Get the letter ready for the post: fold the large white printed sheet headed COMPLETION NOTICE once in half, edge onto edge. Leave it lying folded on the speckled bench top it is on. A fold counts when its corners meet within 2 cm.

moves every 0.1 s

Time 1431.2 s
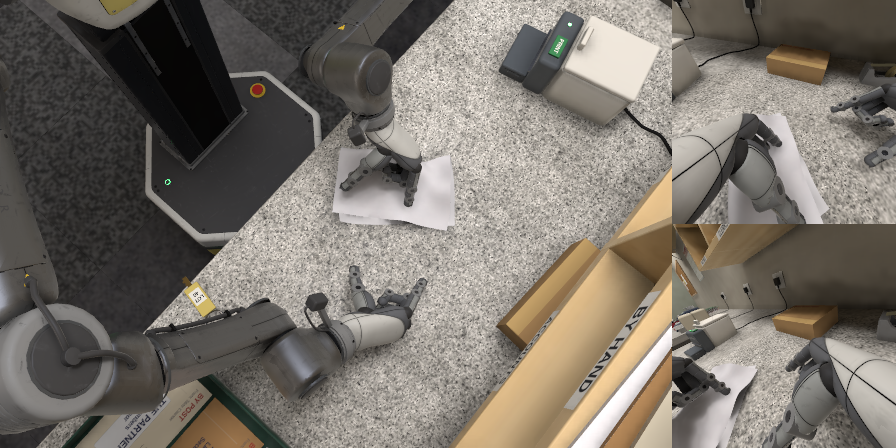C577 R515722283514565575597504478067t509494634i516607636m507547580r489543572e425624249 L511723319468582453405470511068t509507634i516391635m507453580r489457571e534684427

L499510503e500500502
L498511502
L499501501
L500490500
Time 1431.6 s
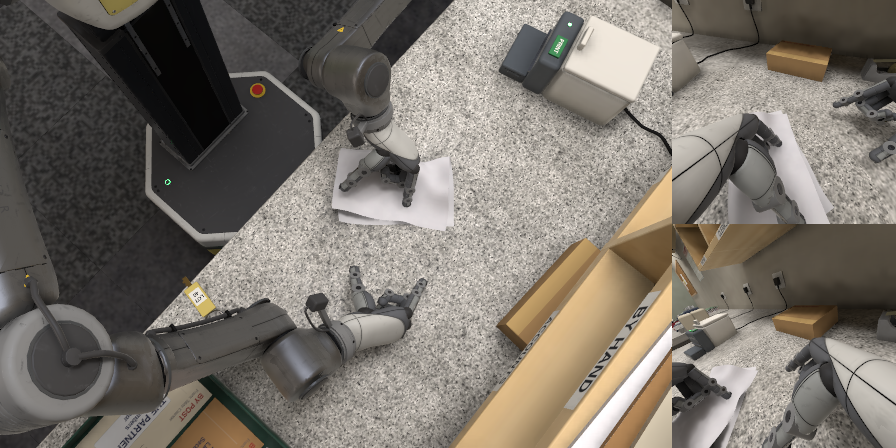C577 R515722283514565575597504478067t509494634i516607636m507547580r489543572e426624249 L510725319468582453405470511068t509507634i516391635m507453580r489457571e533684428

L502488499
L505490497
L513493494
L521495490e511489494
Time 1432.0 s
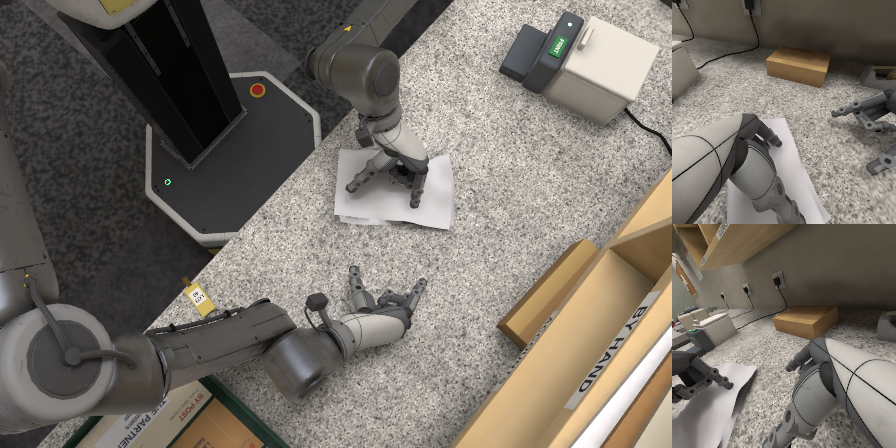C577 R515722283514565575597504478067t509494634i516607636m507547580r489543572e426624249 L514722317468582453405470511068t509507634i516391635m507453580r489457571e535683427

L525497489e512487493
L525498489e510489494
L517500493
L508501497
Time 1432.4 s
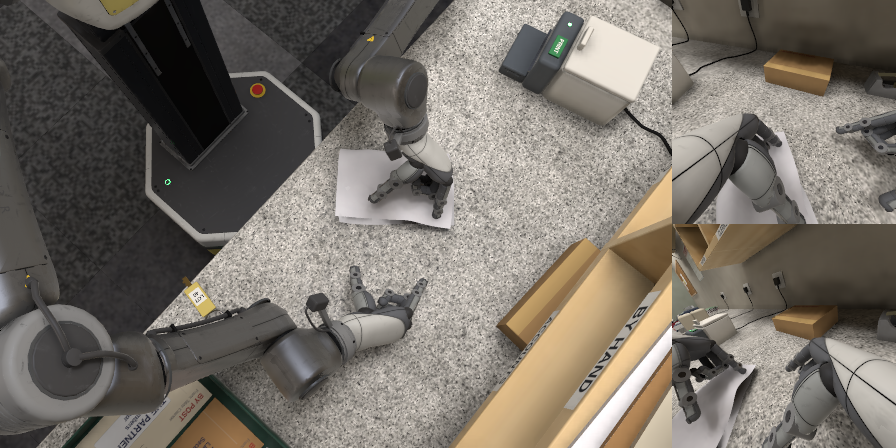C577 R515722283514565575597504478067t509494634i516607636m507547580r489543572e425624249 L523722313468582453405469511068t509507634i516391635m507453580r489457571e539679425

L503504499
L501507500
L500511500
L500512500
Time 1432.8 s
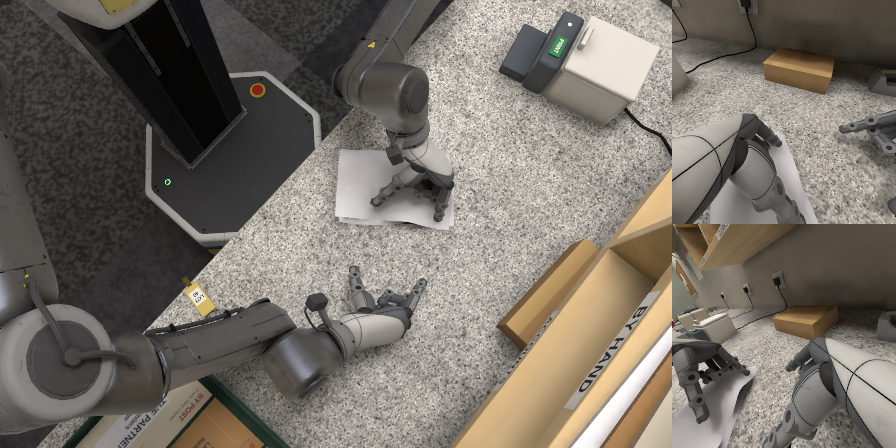C577 R515722283514565575597504478067t509494634i516607636m507547580r489543572e425624249 L524725312468583453405470511068t509507634i516391635m507453580r489457571e538680425

L500505501
L500497502
L500494502
L500491502
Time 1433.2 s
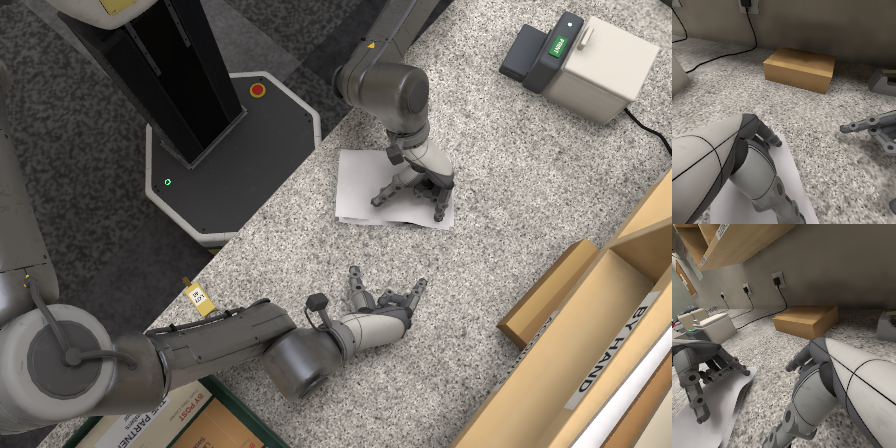C577 R515722283514565575597504478067t509494634i516607636m507547580r489543572e425624249 L524725313468582453405470511068t509507634i516391635m507453580r489457571e538680425

L499490502e505494498
L499490502
L499490502
L499490502
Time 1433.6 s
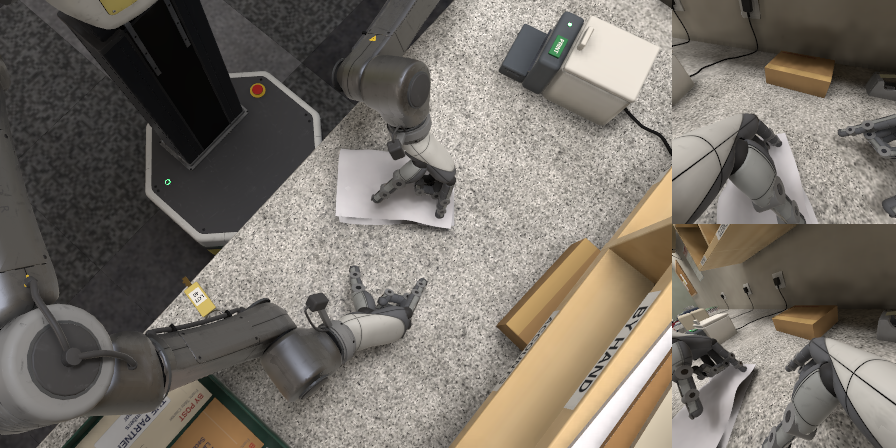C577 R515722283514565575597504478067t509494634i516607636m507547580r489543572e425624249 L524721313468582453405470511068t509507634i516391635m507453580r489457571e539678425

L499489502
L499489502
L499488502
L499488503
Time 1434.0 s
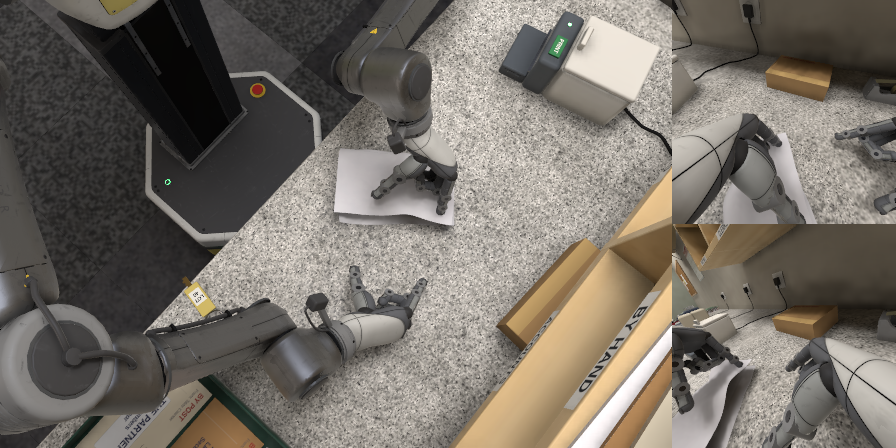C577 R515722283514565575597504478067t509494634i516607636m507547580r489543572e425624249 L524716314468582453405470511068t509507634i516391635m507453580r489457571e540677425

L499488504
L498487505e506494499
L498485507e507492501
L499483511
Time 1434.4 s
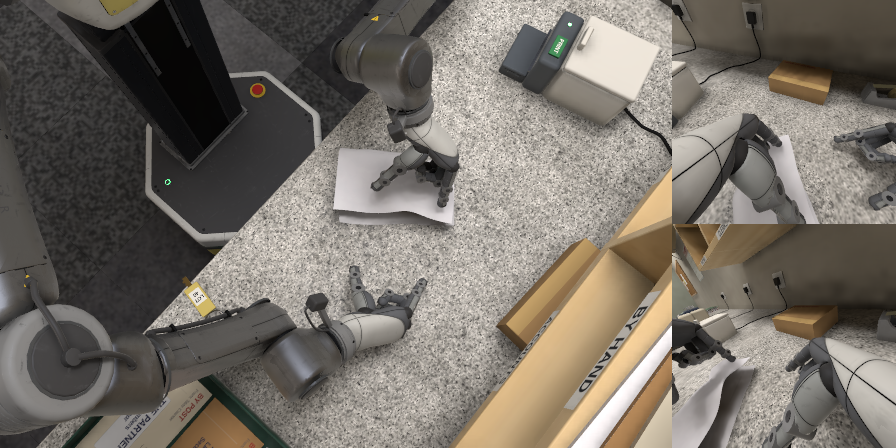C577 R515722283514565575597504478067t509494634i516607636m507547580r489543572e425624249 L523711316468582453405470511068t509507634i516391635m507453580r489457571e542675426

L500481517
L500482524t499503499i500497499
L500486527499500499500
L501492528498500497500
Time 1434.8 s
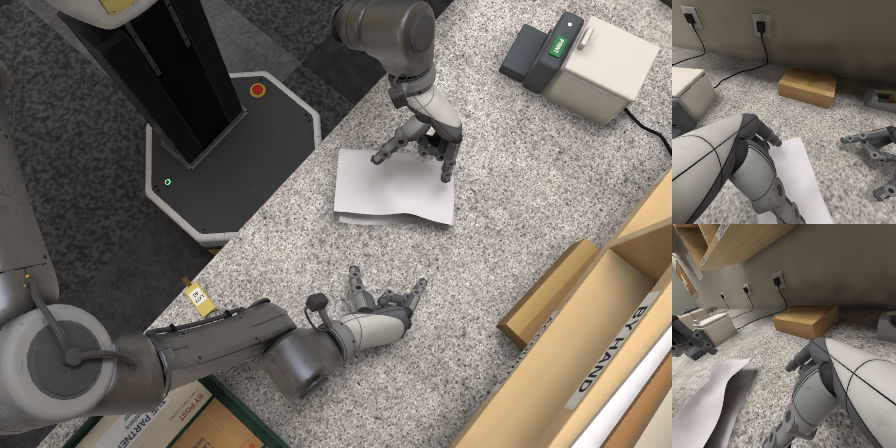C577 R515722283514564575597504478067t509494634i516607636m507547580r489543572e425624249 L523705324469582453405471511071t509509633i516391635m507453580r489457571e544672433

L501498529496500494500e499499530
L501503529494499491500e495501534
L503506531493499489500
L503509533493499489500
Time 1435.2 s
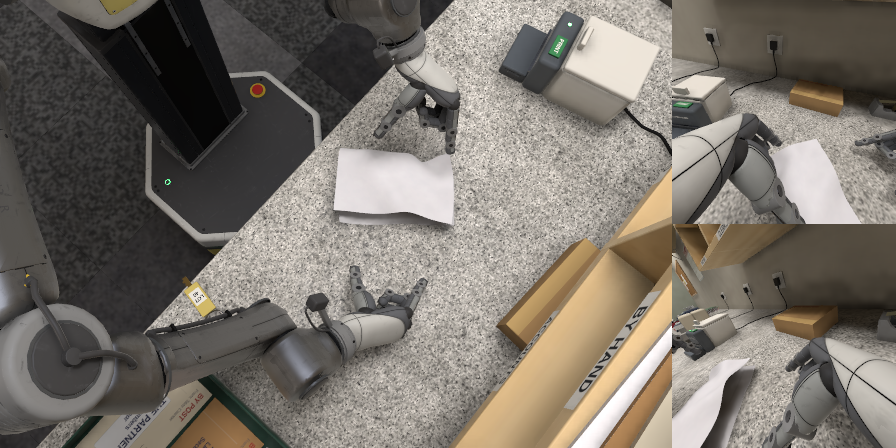C577 R515722283514565575597504478067t509494634i516607636m507547580r489543572e425624249 L525706338481582445402485512072t509510633i516390635m507453580r489457571e542673447

L503513536493499490500
L504515535493499490500
L502512523496500493500
hold
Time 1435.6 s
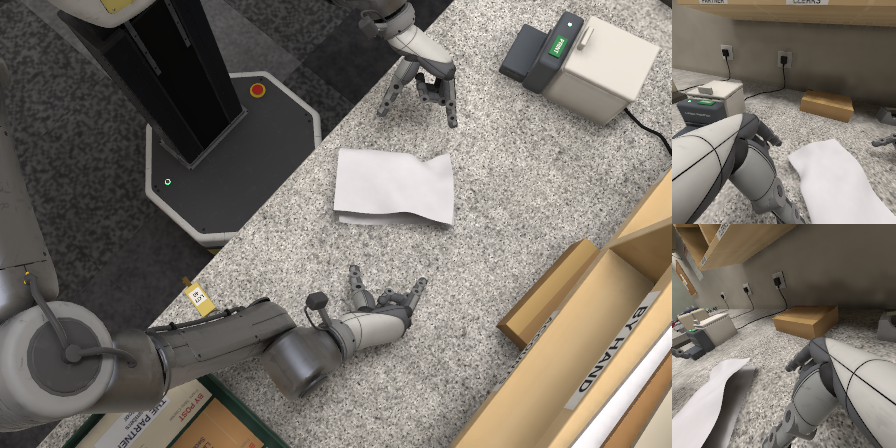C577 R515722283514565575597504478067t509494634i516607636m507547580r489543572e426624249 L527710349491579439401497512072t509510633i516390635m507453580r489457571e535674465

hold
hold
R501494506493499500500t500497500i500504499 L499510500498498500500t500496500i500501500e496504500
R502489512485497501500t499496499i500506498 L498520501496496501500t500496501e490510502
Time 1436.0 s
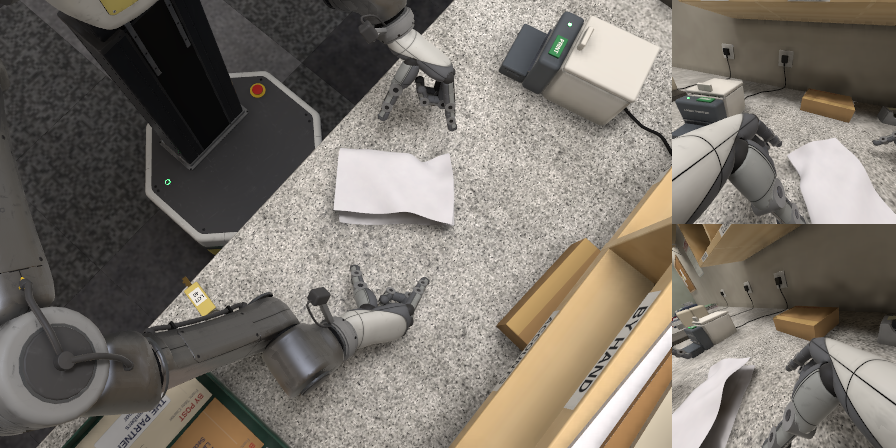C577 R516721284514569571598503479070t509491633i516609635m507547580r489543572e424623249 L527714348491578438401497510068t509507633i516393636m507453580r489457571e534674465

R502488516482496502500 L497523501495495501500t500495502i500502501m500500498r500500498e485515502
R501489515482495503500 L498521500495495500500t500499500i500498499m500499500r500500501e485515501
R501490512481495503500i500502499 L498519498495495500500t500496501i500499500m500500499r500499500e485514499
R503491510481496502500 L498517497496495500500t500497500m500500498r500499498e486513497
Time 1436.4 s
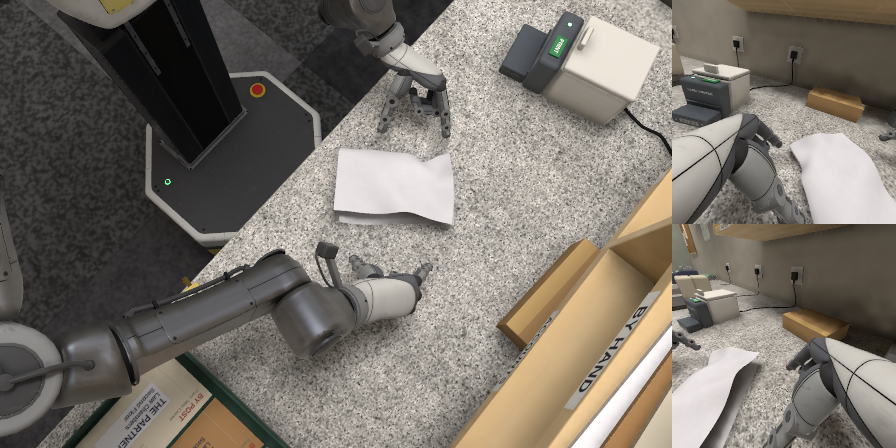C577 R516717289506586550599502485072t509490633i516609635m507547580r489543572e411634247 L526722348496573432400497503064t510504635i516393636m507453579r489456571e528680466

R504494511482496501500 L498514496497496501500t500502499m500500501r500500501
R503495512482496501500 L499512496498498500500t499500500i500503501m500501500r500501500
R502497511482496501500 L499510495498499500500t499500500m500500498r500500498
R502498510482496501500 L498508494t500501499i500498499m500500501r500500501
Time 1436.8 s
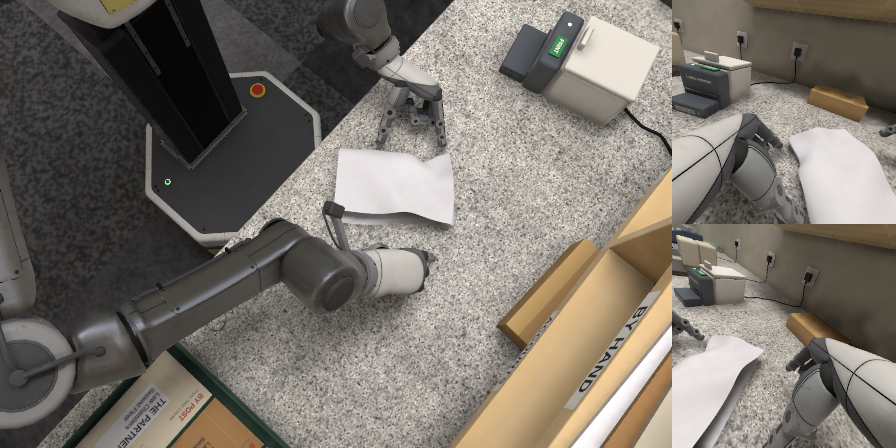C577 R517716292502597526600500490071t509490633i516607636m507547580r489543572e412640249 L526727345497571430400497500063t510503635i516396637m507453578r489456569e523684465

R502500509482495500500 L497506492t500502499r500500502
R502501508482495500500 L497504491499500500500i500495498
R502503509482495500500 Li500496499
R502504509482494499500 L499500499
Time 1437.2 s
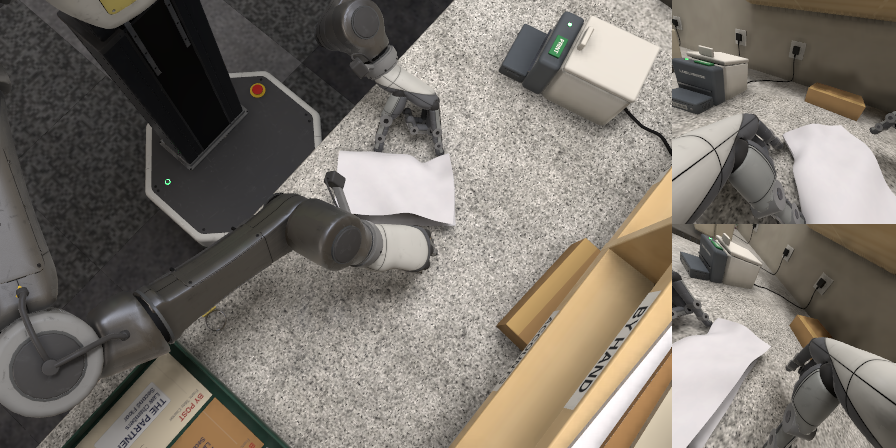C577 R519717294502600500600498498071t509490633i516607636m507547580r489543572e417642251 L525729342497571429400497500065t509505634i516395636m507453580r489456572e522687462

R501505509482494499500
R501505509482495499500 Li500496499
R501505508485496499500 Li500497499
R501505509490497500500
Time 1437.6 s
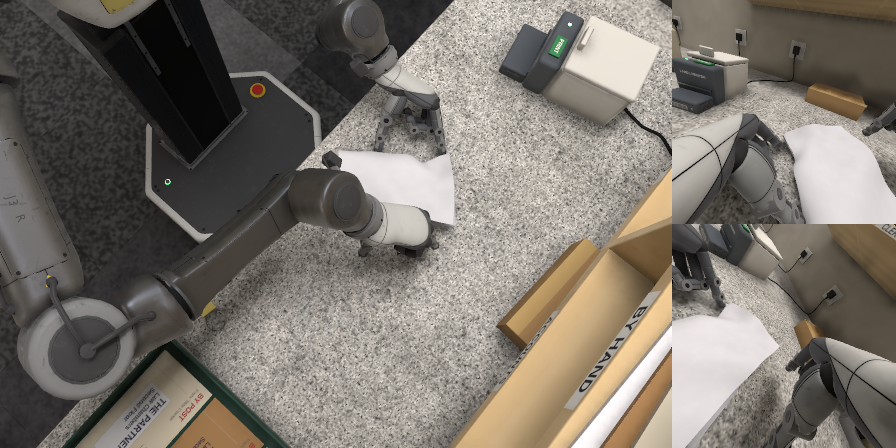C577 R519720296504597477600497505071t509490633i516607636m507547580r489543572e423646255 L526729343497571429400497500067t509506634i516392636m507453580r489456572e522687462

R501505509495499500500 Li500501500
R501505510 Li500501500
R501505511e508504505
R500505511 Li500499500
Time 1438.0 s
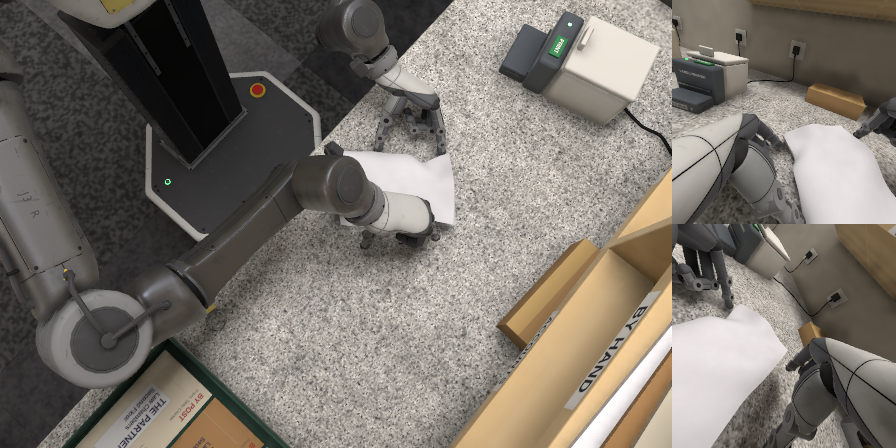C577 R520722300504596474600497506071t509490633i516607636m507547580r489543572e427649257 L526729343497571429400497500066t509506634i516393635m507453580r489456572e522687462

R500502507
hold
hold
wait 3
R498499500
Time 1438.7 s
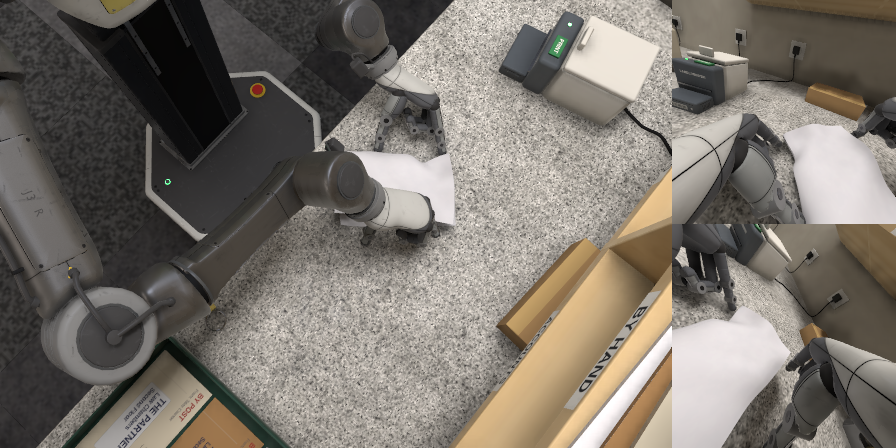C577 R520723301504597474600497506071t509490633i516607636m507547580r489543572e428650258 L526729343497571429400497500067t509506634i516392636m507453580r489456572e522687462

hold
hold
R499500500
hold
R500499501
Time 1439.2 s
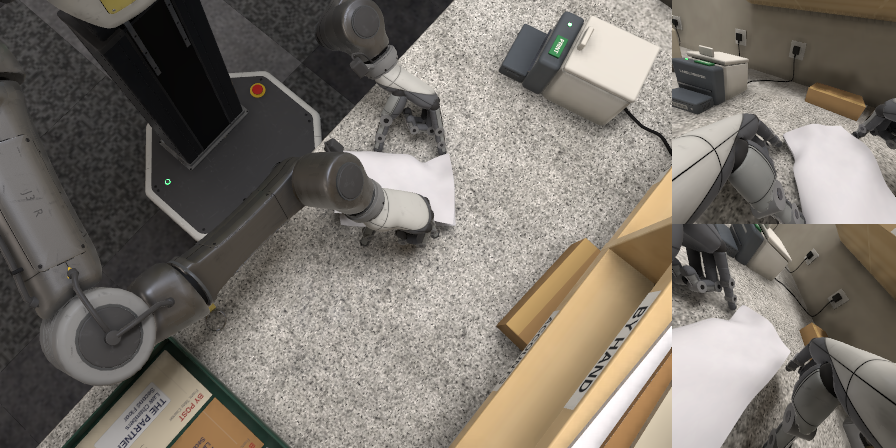C577 R520723301504597474600497506071t509490633i516607636m507547580r489543572e427650258 L526729343497571429400497500067t509506634i516392636m507453580r489456572e522687462

R501499504 L499498500500500498500
R502499506 L498497499500500496500
R502500507
R502500507
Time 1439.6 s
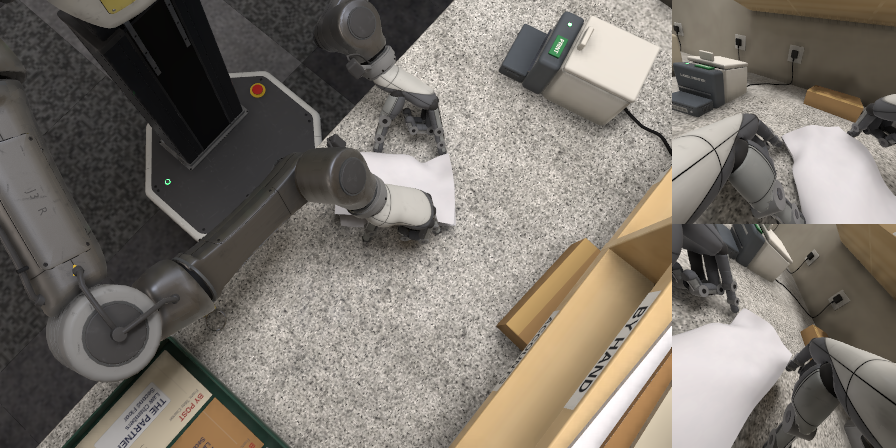C577 R521723303504597474600497506071t509490633i516607636m507547580r489543572e429650259 L525729342500571429400500500067t509506634i516392636m507453580r489456572e521687461

R501500507
R501500507
R501500507
R501500507
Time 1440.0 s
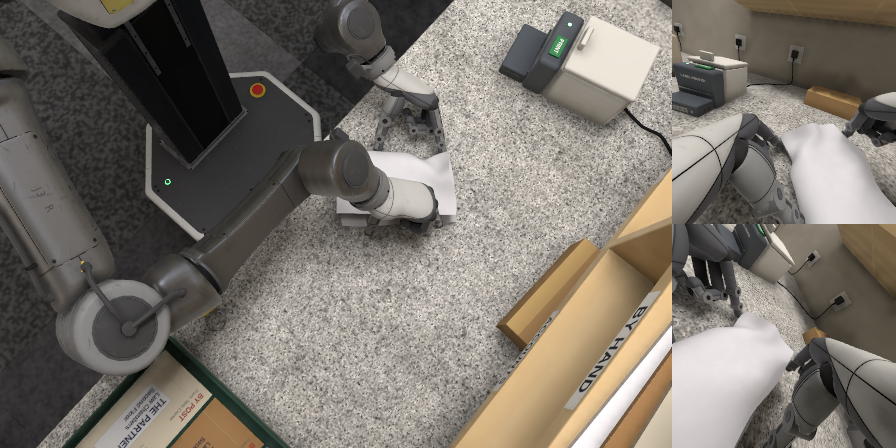C577 R522723306504597474600497506071t509490633i516607636m507547580r489543572e431652260 L525729342500571429400500500067t509506634i516392636m507453580r489456572e521687461

R500500506
R500500506
R499500506
R499500506
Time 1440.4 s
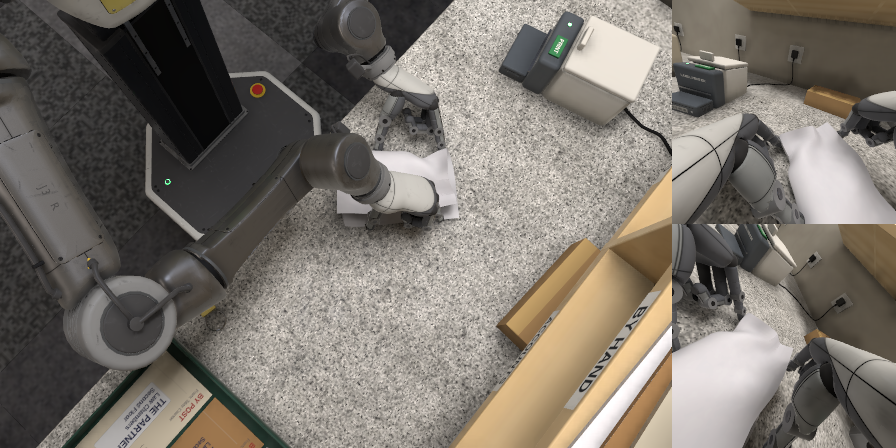C577 R523724309504597474600497506071t509490633i516607636m507547580r489543572e432653261 L525729342500571429400500500067t509506634i516392636m507453580r489456572e521687462

R499500504
hold
hold
R498499495
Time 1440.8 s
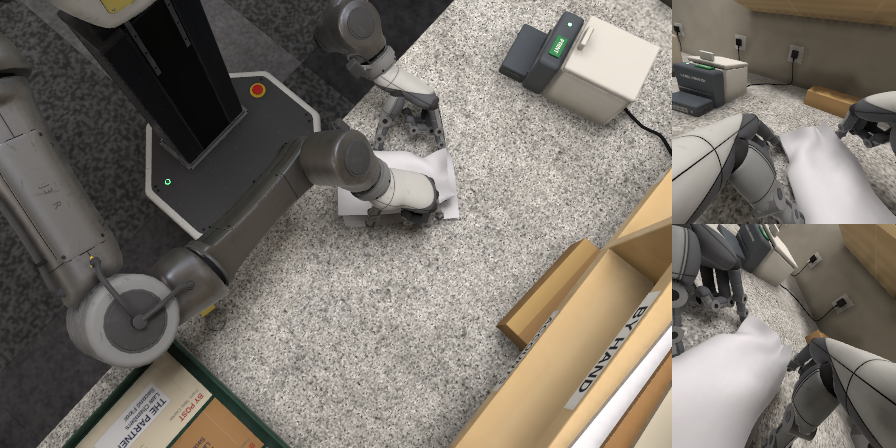C577 R523724309504597474600497506071t509490633i516607636m507547580r489543572e432653262 L525729342500571429400500500067t509506634i516392636m507453580r489456572e521687462

R498499491
R498499489
R497499490
R497499490e497493495
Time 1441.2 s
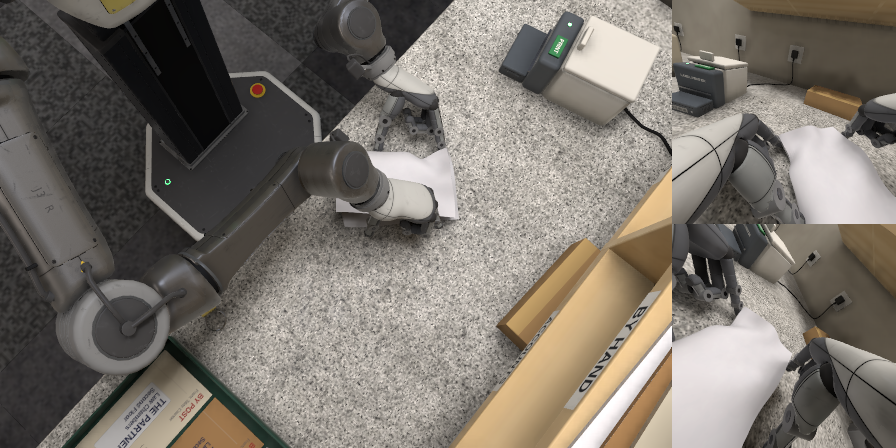C577 R522724305504597474600497506071t509490633i516607636m507547580r489543572e430652260 L525729342500571429400500500067t509506634i516392636m507453580r489456572e521687462

R497498490e497493495 L500499501e504498499
R497498489 L501498506500501501500e507494504
R496499490 L501496511501502502500e508490510
R496498490503500500500 L501495513502502502500e507489512
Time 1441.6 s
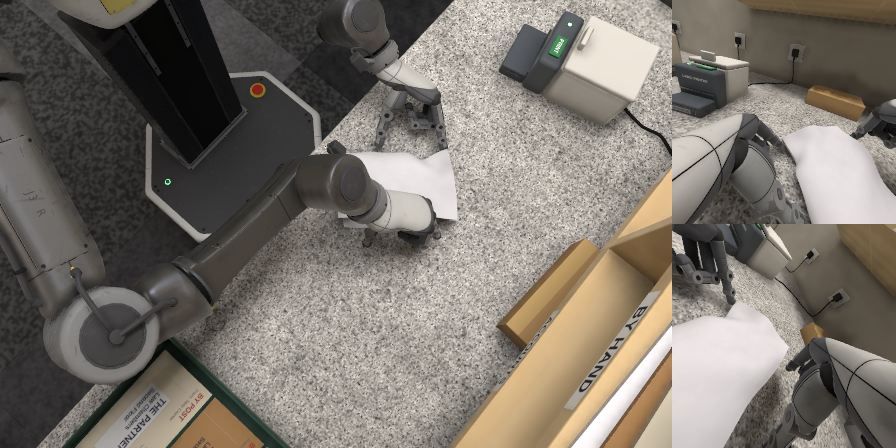C577 R521724300504597475600497506071t509490633i516607636m507547580r489543572e428650258 L526728345497571430400498502067t509506634i516392636m507453580r489456572e523685464

R496497490507502500500 L502493513501502502500t500501500i500499500e508487511
R495495489512504501500 L502490511501503501500
R495493488516505501500 L501487510502504500500
R495491488518505500500 L501484509502504500500
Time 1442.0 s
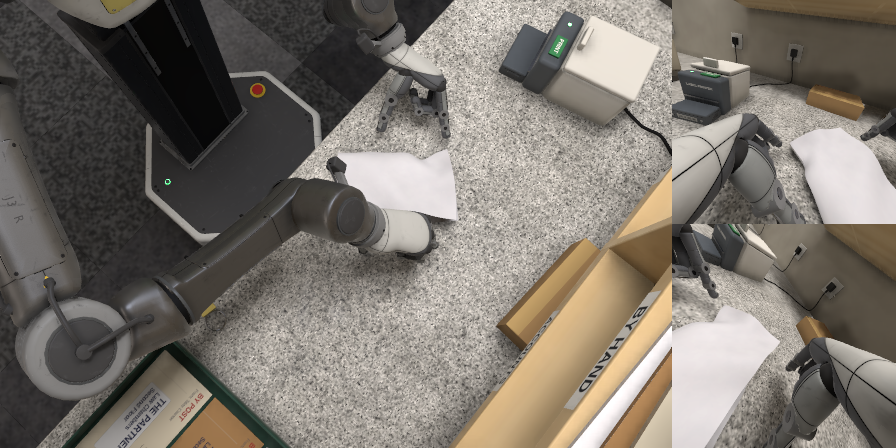C577 R520722297502600493600498500071t509490633i516607636m507547580r489543572e422647254 L527724350493573432400497507068t509507634i516392636m507453580r489456572e527680469

R494490488518505500500 L501481508502504500500
R494490488518505500500 L501477507501504499500
R495492488518505500500t501504501i500502500 L501476506501504499500e514482504
R495495488518505500500t500507502i500499500r500500499 L500484504
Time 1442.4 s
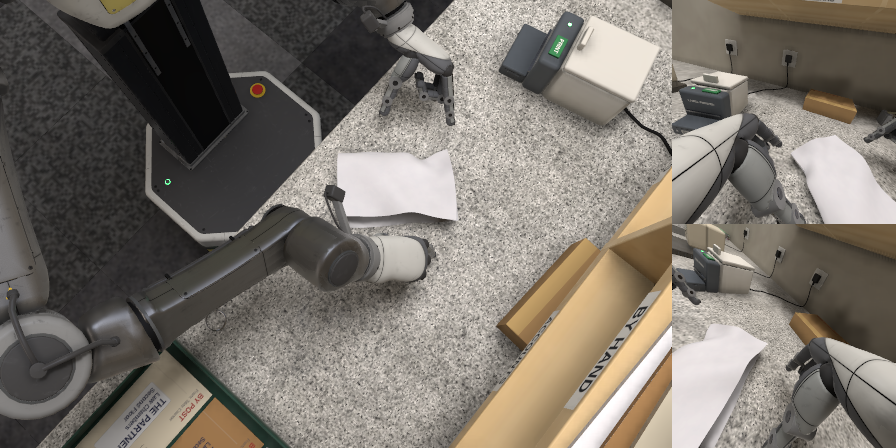C577 R518718293502598519600499492069t509492633i516608635m507547580r489543572e414643251 L527715353490574434401497512068t509507634i516392636m507453580r489456572e531673472

R495498488518505500500t500511502i500494501m500500497r500500497
R495500489518505499500t500501500i500499500m500501500r500499500
R495501489519504498500t500497499i500503499r500500501
R495503489519504498500
